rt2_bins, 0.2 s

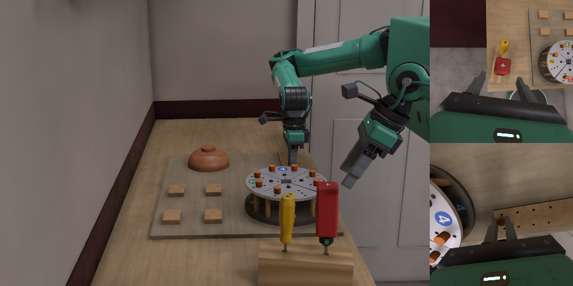R 430 -113 63, 1 0 -100, -6 -100 0, 17. L 435 415 252, 47 -12 -87, -25 -97 0, 70. Base. Camera 743 1322 635, -5 -95 -32, -100 6 -2

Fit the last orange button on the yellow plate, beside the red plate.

0 129 134 158 128 128 128 255 128 128 128 128 128 128 92 128 128 128
